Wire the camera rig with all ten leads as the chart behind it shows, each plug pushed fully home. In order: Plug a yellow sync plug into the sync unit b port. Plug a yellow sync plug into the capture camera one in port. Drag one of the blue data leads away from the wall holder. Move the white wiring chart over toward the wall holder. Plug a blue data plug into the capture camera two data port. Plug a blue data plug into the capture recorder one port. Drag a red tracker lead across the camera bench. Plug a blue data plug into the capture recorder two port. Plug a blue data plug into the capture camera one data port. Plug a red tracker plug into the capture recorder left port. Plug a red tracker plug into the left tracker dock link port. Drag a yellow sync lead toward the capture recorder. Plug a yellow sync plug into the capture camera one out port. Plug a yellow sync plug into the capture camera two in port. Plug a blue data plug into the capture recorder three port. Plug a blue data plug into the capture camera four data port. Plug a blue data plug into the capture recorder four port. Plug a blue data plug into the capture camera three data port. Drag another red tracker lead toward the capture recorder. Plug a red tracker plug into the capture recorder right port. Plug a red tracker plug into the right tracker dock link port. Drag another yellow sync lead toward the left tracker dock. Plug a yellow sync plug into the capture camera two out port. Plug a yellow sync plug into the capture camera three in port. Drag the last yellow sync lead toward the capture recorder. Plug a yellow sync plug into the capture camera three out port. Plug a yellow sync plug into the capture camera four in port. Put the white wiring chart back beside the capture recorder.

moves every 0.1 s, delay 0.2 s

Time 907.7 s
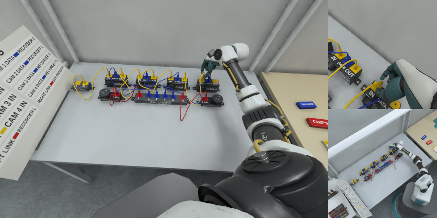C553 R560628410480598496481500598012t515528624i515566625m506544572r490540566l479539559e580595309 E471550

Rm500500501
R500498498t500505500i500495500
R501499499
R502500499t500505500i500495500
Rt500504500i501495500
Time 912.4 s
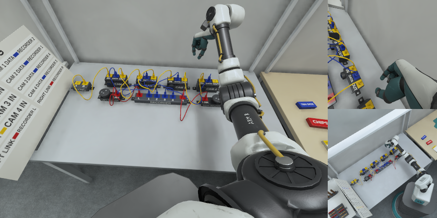C553 R540600416498599490443507582013t515527624i515566625m507544574r490540566l478539560e553581329 E471550

R471488503500483493500
R485493501
R493496499
hold
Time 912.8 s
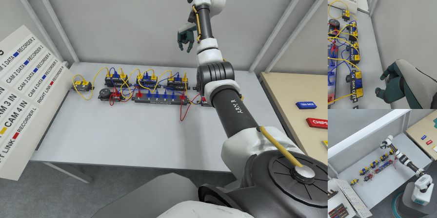C553 R529595418510599490426514566013t515527624i515566625m507544574r490540566l478539560e538570334 E471550

R500498498500500500500
hold
hold
hold
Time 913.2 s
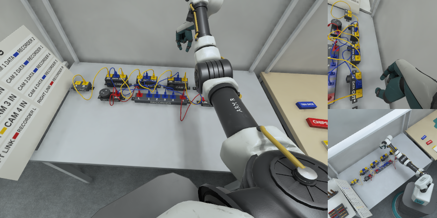C553 R529595418511599490426515566013t515527624i515566625m507544574r490540566l478539560e538569334 E471550

Rt500499501i500502501m500500501
Rt499491502i500512502m499501512
Rt499477502i502524502m498509532
Rt500468499i506531499m497542546
Rt501471497i505526497m498557536
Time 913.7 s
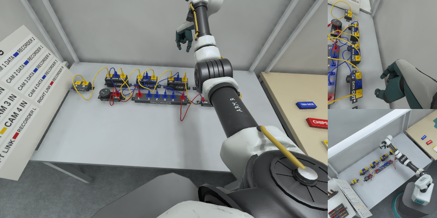C553 R529595418511599490427515566030t514517626i515580628m506544590r490540566l478539560e538569334 E471550

Ri506515497m502547516
Ri504506498m503525502
hold
hold
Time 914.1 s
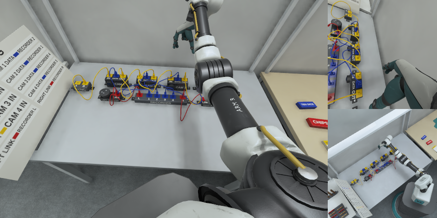C553 R529595418511599490427515566096t515489623i522605625m505600626r490540566l478539560e538569334 E471550

hold
R500496498
R500490498501500500500e501491499
R500482497e500481499
R499474497e500470498
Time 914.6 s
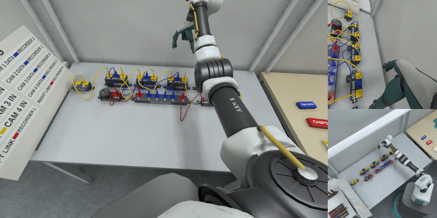C553 R529595418511599490427515566096t515488623i524606624m506606626r490540566l478539560e538569334 E471550

R499470497e498463498
R499468498e498461499
R499473498e499465499
R499475498e499467498
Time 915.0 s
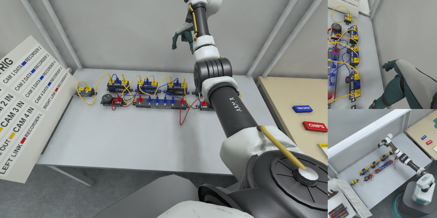C552 R527593421511599491427514566096t515488623i524606624m506606626r490540566l478539560e536566336 E471550

R499477498e500468498
R500474498e500466499
R500475497e500467499
R500474498e500467499
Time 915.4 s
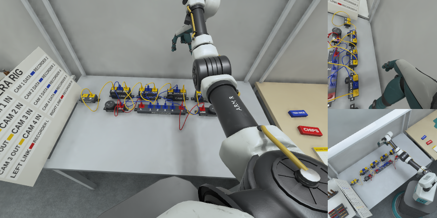C551 R526594423511599491426514566096t515488623i524606624m506606626r490540566l478539560e534564337 E471550

R499476498e500468499
R499477498e500469499
R499479497e500472499
R500484497e501479500
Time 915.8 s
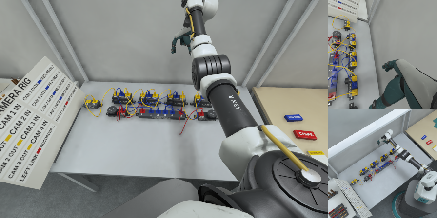C550 R525595424511599491426514566096t515488623i524606624m506606626r490540566l478539560e533563338 E471550

hold
hold
hold
R500497498500500500500
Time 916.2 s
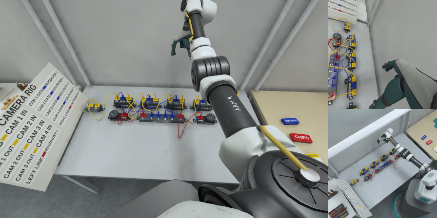C550 R525598425511599491426514566096t515488623i524606624m506606626r490540566l478539560e533564338 E471550

hold
hold
hold
hold
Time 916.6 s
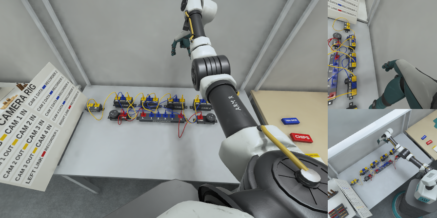C550 R525597425511599490426514566096t515488623i524606624m506606626r490540566l478539560e533563338 E471550

hold
R499498497
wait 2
B501501502
B502506509
B505513520
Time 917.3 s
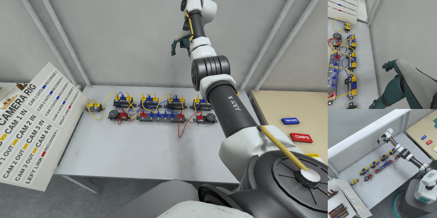C550 R525597425511599490426514566096t515488623i524606624m506606626r490540566l478539560e533563338 E471550

B508522533
B511529545
B514536556
B515542564
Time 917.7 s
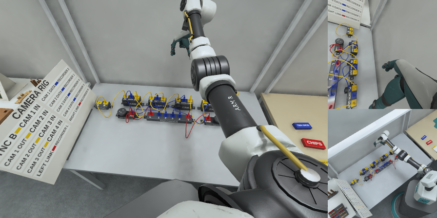C550 R524597425510599490426514566096t515488623i524606624m506606626r490540566l478539560e530564338 E471550

B517547572
B517550578
B518553582
B517553581
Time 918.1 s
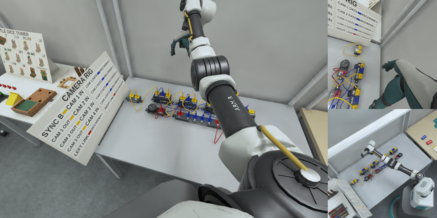C550 R524597425511599490426514566096t515488623i524606624m506606626r490540566l478539560e532563338 E471550

B518553581
B517550578
B517548574
B515543566
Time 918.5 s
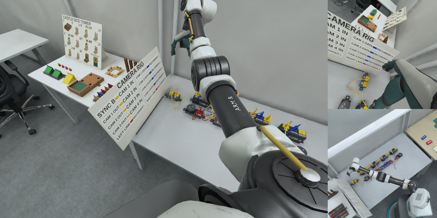C550 R525597424511599490426515566096t515488623i524606624m506606626r490540566l478539560e533564338 E471550

B513538558
B511530547
B509523537
R502498497 B506515524
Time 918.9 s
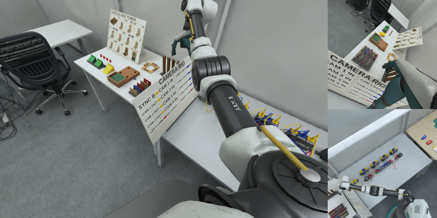C550 R526597425511599490426515566096t515488623i524606624m506606626r490540566l478539560e535564338 E471550

B503508512
hold
hold
hold
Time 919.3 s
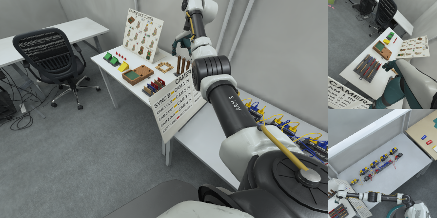C550 R526597425511599490426515566096t515488623i524606624m506606626r490540566l478539560e535563338 E471550

hold
hold
R498498497
R500498497
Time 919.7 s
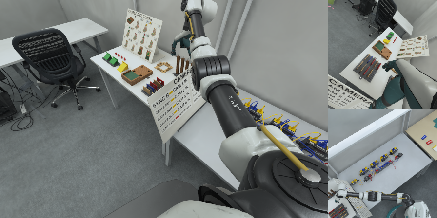C550 R525597425511599490426514566096t515488623i524606624m506606626r490540566l478539560e533563338 E471550

hold
hold
hold
hold
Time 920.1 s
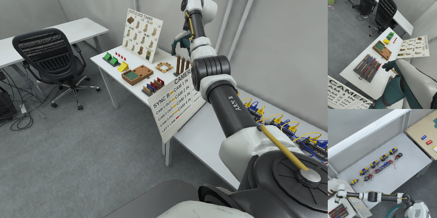C550 R525597425511599490426514566096t515488623i524606624m506606626r490540566l478539560e533563338 E471550

hold
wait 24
R506504492500501500500t500508501i500494501m500496499
R513510486t500516501i500484501m500489499
R518516482500502500500t500514501i500485501m500488500
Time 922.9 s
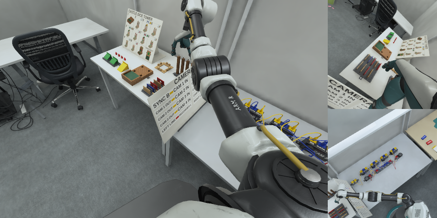C550 R526597424511599490427514566096t515490624i524604624m506605625r490540566l478539560e534565338 E471550

R517515483t500512500i500488500m500487500
R513516486500501500500t500512500i500488500m500487500
R507516491t500513500i500488500m500488500
R503517493t500505500i500494500m500488500
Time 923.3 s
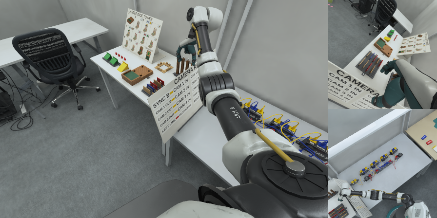C550 R532604419511599490428514568063t515509625i524585625m506588625r490540566l478539560e542579334 E471550

R503517494t500503500i500495500m500495500
R504516494t500502500m500495500
R505516494t500503500
R504517494m500498500
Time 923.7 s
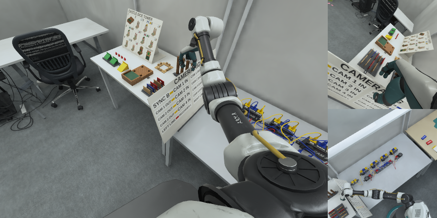C550 R534611417511599490428514568046t515516625i524576625m506577625r490540566l478539560e545584332 E471550

R504516494t500507499i500495500m500496500r500500499l501500499
R502510496t500501500i500499500m500500501r500500501l501500500
Ri500501500m500501500r500500501
hold
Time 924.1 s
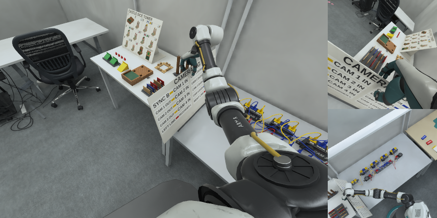C550 R535618416511599490428514568038t515521624i524573625m506574625r490540565l479539559e548588329 E471550

hold
hold
R498498498t500505500i500495500m500495500
R496498498
Rt500505500i500495500m500495500
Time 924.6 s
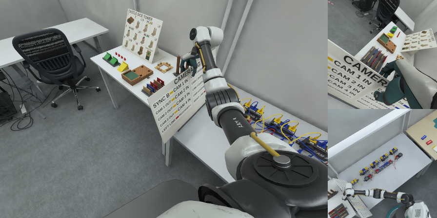C550 R535618416511599490428514568040t515520625i524574625m506574625r490540566l479539560e548588330 E471550

Rt500505500i500495500m500495500
Rt500505500i500495500m500495500
Rt500505500i500495500m500495500
Rt499505500i500495500m500495500
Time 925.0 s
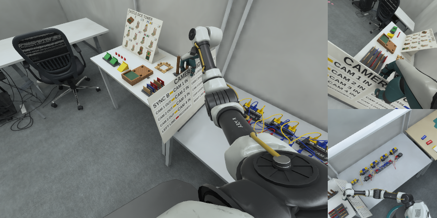C550 R534618416511599490428514568026t516526625i524567625m506567625r490540566l479539560e547588330 E471550

Rt499505500i500495500m500495500
Rt500505500i500495500m500495500
Rt500505500i500495500m500495500
Rt500505500i500494500m500495500
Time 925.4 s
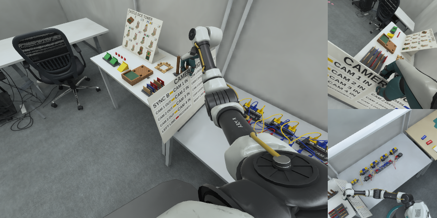C550 R534618416510599490428514568015t515532625i524561626m506562625r490540566l479539560e547588330 E471550

Rt500505500i500494500m500495500
Rt500505500i500494500m500495500
Rt500501500i500495500m500495500
Rt500506498i499497499m500499499r500500499
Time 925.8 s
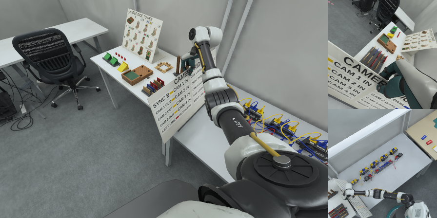C550 R534618416511599490428514568002t515537625i524554626m506554625r490540566l479539560e547588330 E471550

R499498498t502521491i497491495m499493495r500500498l500500498
Rt505535482i496485492m499486491r500500497
Rt506539477i495481489m499483489r500500497l500500497
Rt506537478r500500497
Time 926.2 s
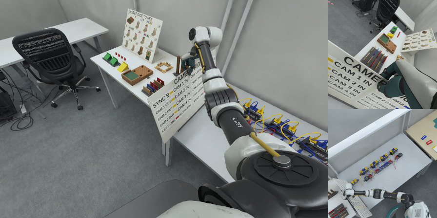C550 R534618416511599490428514568000t515541624i523553625m504553624r490540564l479539558e547588329 E471550

Rm502483489r500500497l501500498
Rt505536479r500500497l501501498
Ri493480490r500500497l500501498
hold
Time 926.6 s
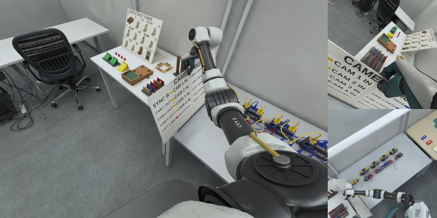C550 R534618416511599490428514568000t516541624i525552625m506553624r490540561l479540555e547589329 E471550

Rm498483490r500501497l500500498
hold
R500496498l500501498
hold
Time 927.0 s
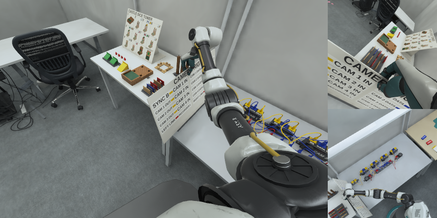C550 R534618416511599490428514568000t516541623i524553625m506553624r490541557l479540553e547589329 E471550

Rm499482489r499501499l500501499
hold
hold
R506494492502500501500i494479489r500502499
R513491486503500503500
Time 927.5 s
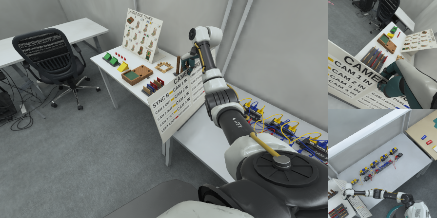C550 R534618416510599490428514568000t515541623i524553625m506553624r490541556l478542551e547588329 E471550

R520488480504500505500
R524487477505500506500
R525486475506500506500
R524486476506500506500
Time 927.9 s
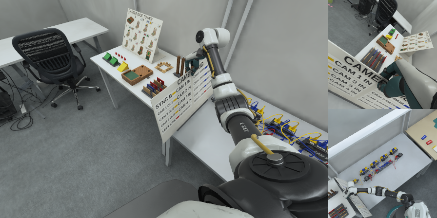C550 R541615410505600495427507568000t515541623i524553625m506553624r490543556l478542551e562593323 E471550

R520487478505500506500
R517489481504500505500
R509488488
R504486494
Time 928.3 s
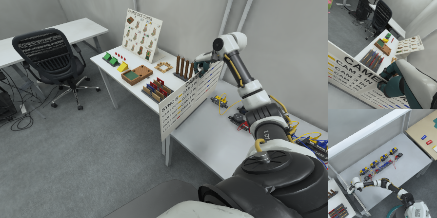C550 R547613403499600502427498568000t515541624i524553625m506553624r490543556l478542551e579591314 E471550

R499482498
R499479499
R499476499
R500476498
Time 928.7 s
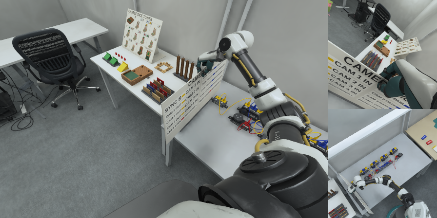C550 R549608401497600503427496568000t515541624i524552625m506553624r490543556l478542551e587586311 E471550

R500482497
hold
hold
hold
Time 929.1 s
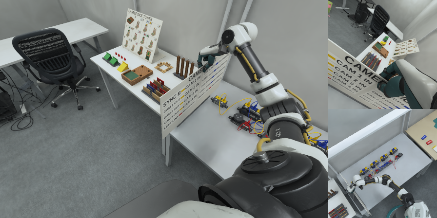C550 R549602401497600503427496568000t515541624i524553625m506553624r490543556l478542551e587584312 E471550

hold
hold
hold
R500496498
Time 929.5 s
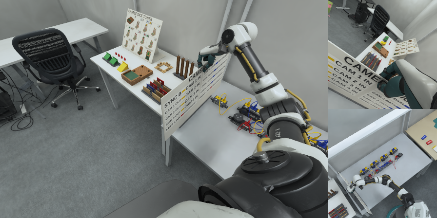C550 R549603401497600503427496568000t515541624i524553625m506553624r490543556l478542551e587584312 E471550

R500497498t504536480m499483490
hold
hold
hold
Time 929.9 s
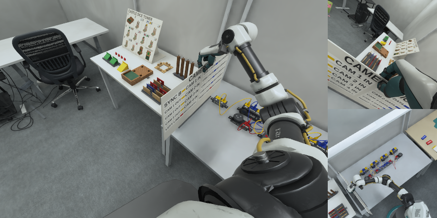C550 R549603401497600503427496568000t515541624i524552625m506553624r490543556l478542551e587584312 E471550

R498492497
R497488497
R497481497
R498477498
